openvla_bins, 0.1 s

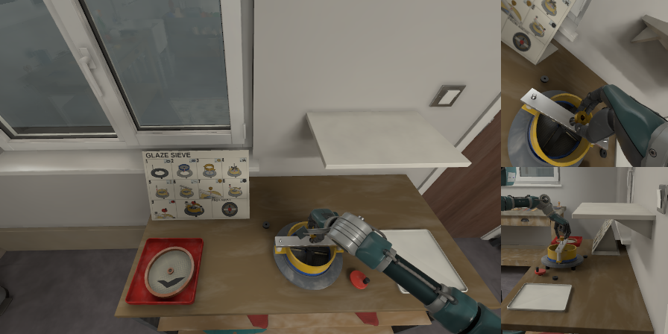R 209 215 698, 1 71 71, -2 -71 71, 22, tips 15 26 124, 24 63 125, 6 64 125, -10 43 56, -22 41 51. Base. Camera 820, 0 -71 -71

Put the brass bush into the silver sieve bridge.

128 130 130 128 128 128 20 128 128 128 128 128 128 128 128 128 128 128 128 128 128 128 128 128 128
